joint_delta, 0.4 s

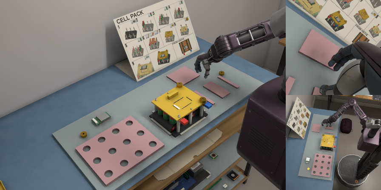R joints 106 50 -124 109 52 -55 83, 543 -203 951, 0 0 -100, 99 -12 0, 36, tips 12 15 104, 20 63 105, 5 64 105, -8 34 56, -18 32 50. Torso joints 678. Base. Camera -198 542 1708, 66 -39 -65, -54 -84 -4

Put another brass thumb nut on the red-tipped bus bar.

R455615510368645692104500t500500500i501500500m500500500r500500499l500500499 B500500500
